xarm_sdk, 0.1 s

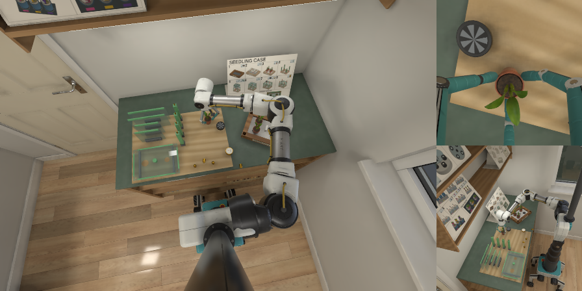R 617 -40 56, 0 0 -100, 20 98 0, 41, tips 0 -27 199, 24 14 199, -23 13 199. Base. Camera 56 -15 1031, 35 -6 -93, -17 -99 0
arm.set_servo_cartesian([616.6, -39.6, 56.3, 179.9, -0.1, 168.4])
arm.set_gripper_position(202)
arm.move_thumb(0.0, -26.9, 198.9)
arm.move_index(23.9, 14.0, 199.4)
arm.move_middle(-23.3, 13.3, 199.5)
base.move(0.0, 0.0, 0.0)

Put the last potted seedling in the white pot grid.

arm.set_servo_cartesian([616.7, -39.6, 56.2, 179.9, -0.1, 168.4])
arm.set_gripper_position(129)
arm.move_thumb(0.0, -22.4, 198.1)
arm.move_index(17.0, 10.0, 197.4)
arm.move_middle(-17.2, 9.7, 198.3)
base.move(0.1, -0.2, 0.0)
